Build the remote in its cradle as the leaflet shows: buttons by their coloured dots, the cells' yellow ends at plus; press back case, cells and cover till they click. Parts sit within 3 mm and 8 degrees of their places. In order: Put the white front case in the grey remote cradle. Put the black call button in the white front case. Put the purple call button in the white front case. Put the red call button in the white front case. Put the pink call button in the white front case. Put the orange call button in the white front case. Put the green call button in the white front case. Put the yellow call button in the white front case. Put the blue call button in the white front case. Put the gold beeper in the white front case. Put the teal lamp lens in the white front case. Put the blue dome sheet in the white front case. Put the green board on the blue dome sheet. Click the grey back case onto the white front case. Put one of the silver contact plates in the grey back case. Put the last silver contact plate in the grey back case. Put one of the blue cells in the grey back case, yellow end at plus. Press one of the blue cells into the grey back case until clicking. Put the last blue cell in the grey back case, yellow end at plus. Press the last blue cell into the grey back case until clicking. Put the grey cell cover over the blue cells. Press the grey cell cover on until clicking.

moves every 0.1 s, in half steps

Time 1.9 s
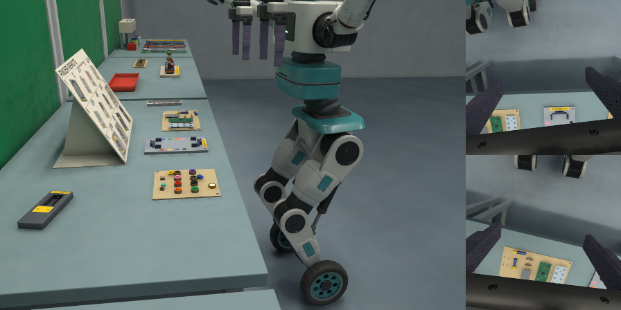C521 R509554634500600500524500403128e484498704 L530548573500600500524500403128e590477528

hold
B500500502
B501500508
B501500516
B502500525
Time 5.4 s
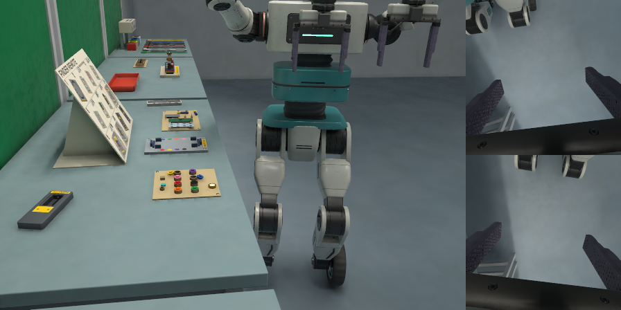C521 R566553561500600500600500492128e491498560 L630548562500600500600500492128e692477606

B535500500
B545500501
B553500501
B558500500
B562500500
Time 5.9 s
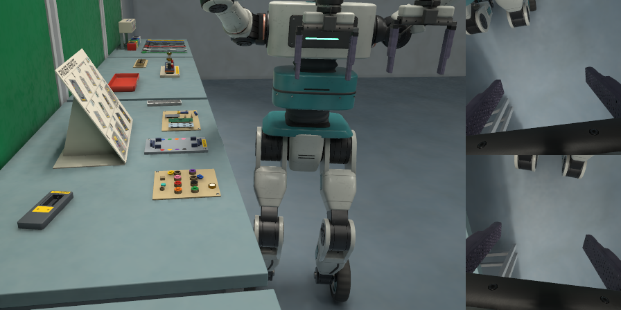C521 R563554532500600500600500492128e489498534 L628549534500600500600500493128e690477580

B563500500
B562500500
B559500500
B553500500
B546500500
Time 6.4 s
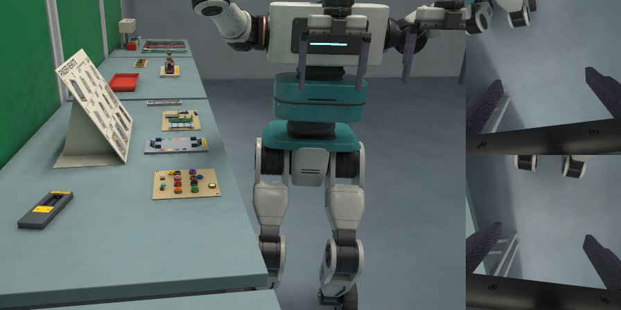C521 R561554500500600500600500492128e487498501 L626549501500600500600500493128e688477547

B537500500
B526500500
B514500500
B505500499
B500500495
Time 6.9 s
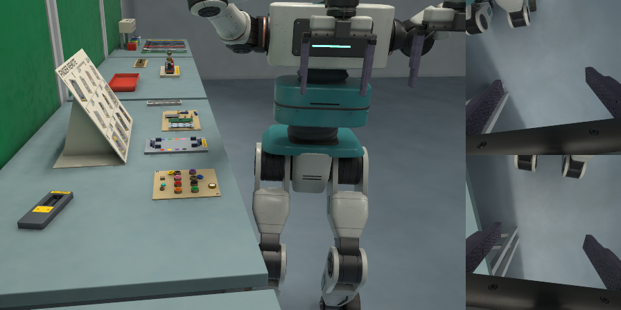C521 R560554490500600500600500492128e486498488 L625549491500600500600500492128e687477534

B500500488
B501500480
B502500473
L499500498 B503500466
R498500501 B504500460
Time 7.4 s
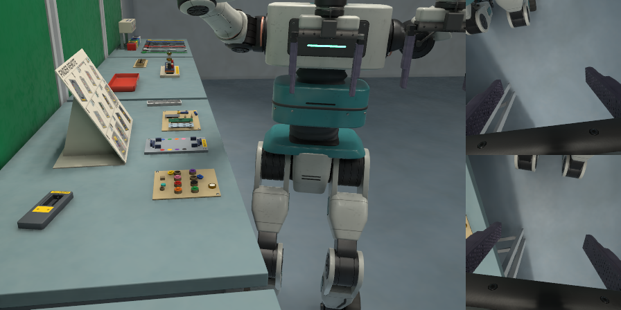C521 R553554490500600500598500482128e480498495 L617548485500600500598500482128e683477523

B504500454
B504500448
B504500442
B505500437
B505499433
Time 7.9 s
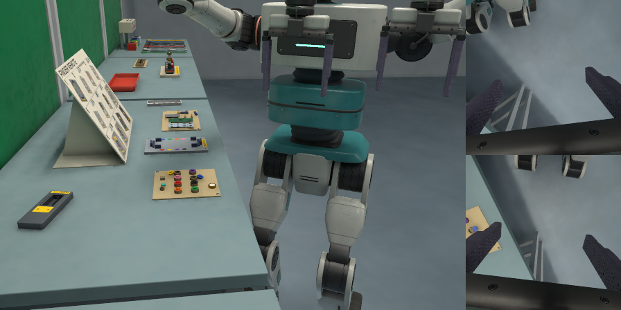C521 R536554493500600500592500461128e466498513 L598549474500600500592500461128e672477498

L497500500 B505499429
B505500426
B506500423
R500500500 B506500421
B506499419
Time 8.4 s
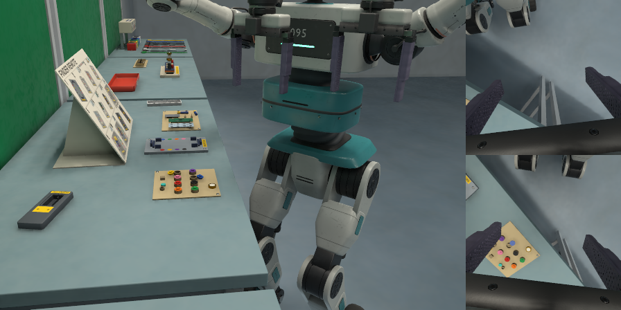C521 R515554503500600500577500436128e455498542 L568549466500600500577500436128e647477468

B506499418
B506500419
B506500419
B506499420
B506499422
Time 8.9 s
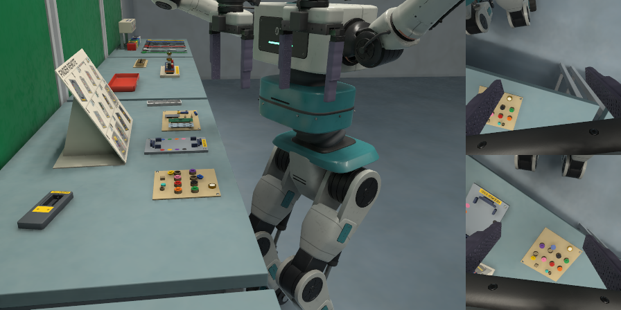C521 R498554520500600500553500415128e452498576 L537549468500600500553500415128e611477445

B505500425
B505500428
B505500431
B505500435
B504500440
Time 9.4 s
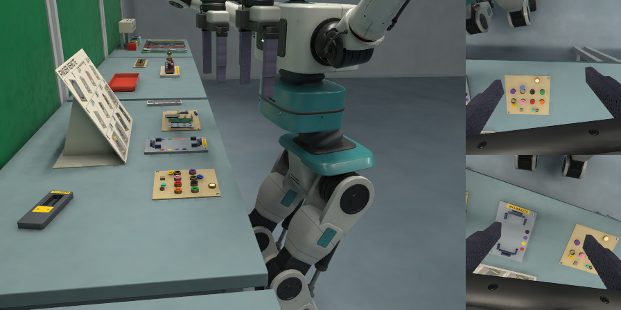C521 R487554538500600500528500404128e459498604 L511549478500600500528500404128e576477435

L502500499 B504499446
B504499451
B503500457
B503500463
B502500470
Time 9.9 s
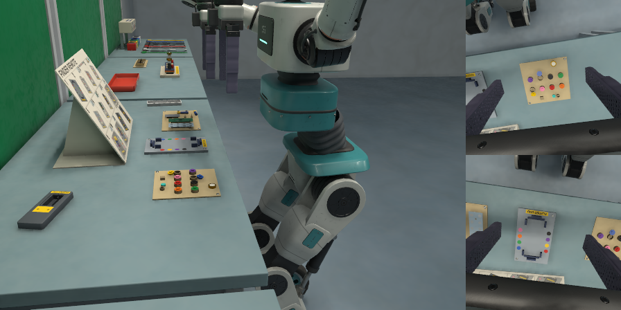C521 R484554549500600500513500401128e467498622 L498549486500600500513500401128e552477434

B502500477
L502500499 B501500485
R500500497 B500500492
hold
hold
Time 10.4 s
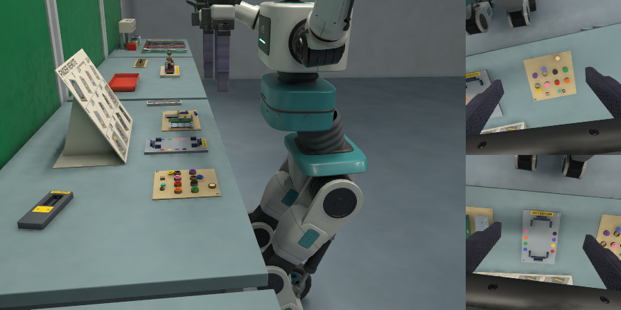C521 R483554553500600500508500400128e470498626 L494549489500600500508500400128e546477435

hold
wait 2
L498500497500496500500
L495500493503490500500
L494502487504484502500e516510491
L492504481507478503500e522512490
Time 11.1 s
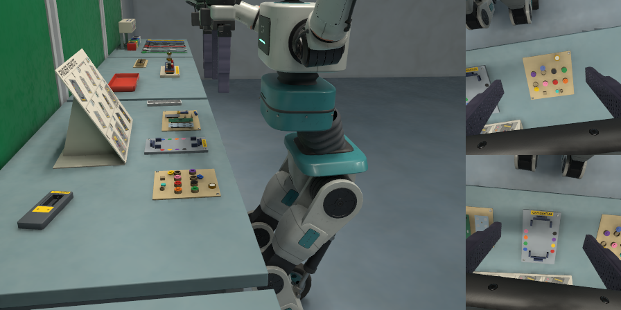C521 R483554553500600500508500400128e470498626 L493549488499600502515502401128e547479434

L490504478509470503500e524516486
L486504473511464502500e527522483
L484508470512460504500e529528482
L484512470514456502500e531532481
L485516469517454500500e530536479
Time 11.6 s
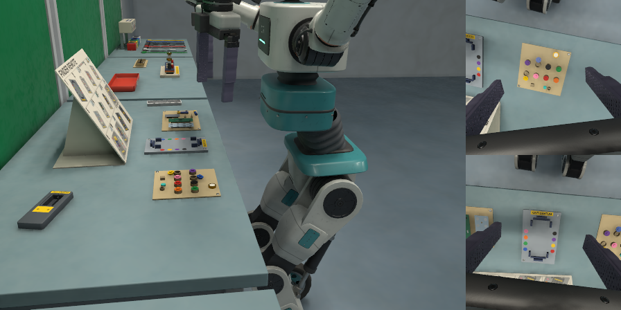C521 R483554553500600500508500400128e470498626 L490551480494599513548514413128e555486429

L485520469519452499500e528544478
L485524471520452498500e527546479
L484530474521452495500e521548481
L485534481521452492500e513552481
L485538489522454490500e509554482
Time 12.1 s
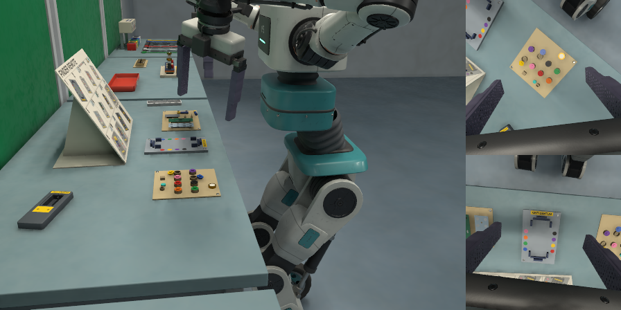C521 R483554553500600500508500400128e470498626 L485558473488595529582526449128e561500423

L484542494524456488500e504554485
L484544499522460487500e500554486
L487544506521464485500e494554487
L486544515519468485500e488550489
L485544517516472484500e482546491
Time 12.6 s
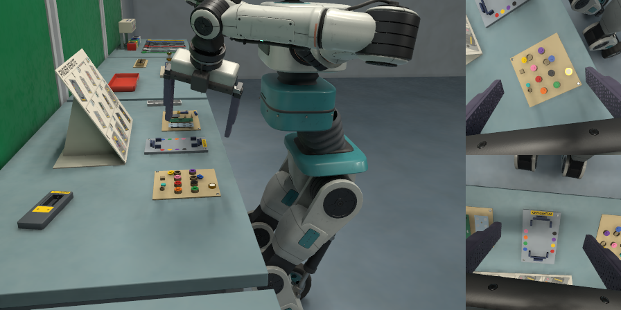C521 R483554553500600500508500400128e470498626 L481570474487589545597520488128e560515419

L489542520515476483500e478540493
L490536521513480484500e478534493
L490534521510484486500e481528497
L492528520506486488500e482520498
L495526518505488489500e483518497
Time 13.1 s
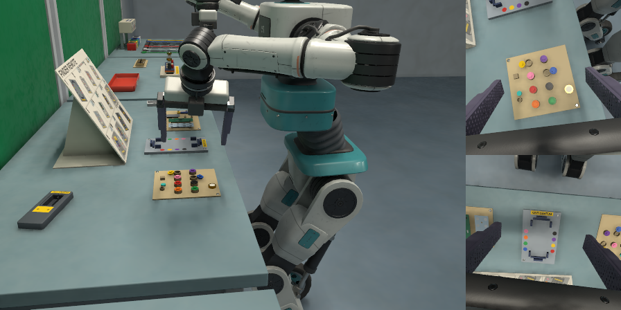C521 R483554553500600500508500400128e470498626 L478580480491585552599506508128e555524417

L496520515504492492500
L498514511503494493500
L499508506502496496500
hold
hold
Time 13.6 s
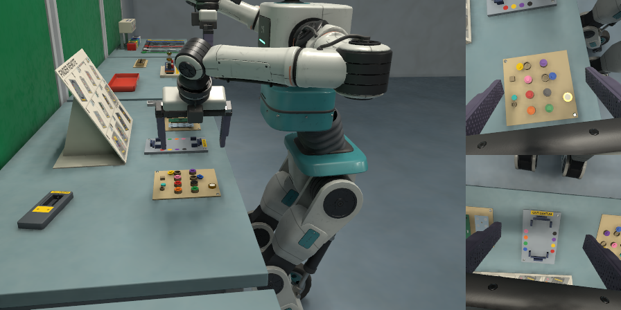C521 R483554553500600500508500400128e470498626 L477584482492584554599500514128e552526417

R500502503500502500460
R494506516500516500460
R487512531500530500460
R481518543500536500460
R480520548500536500470
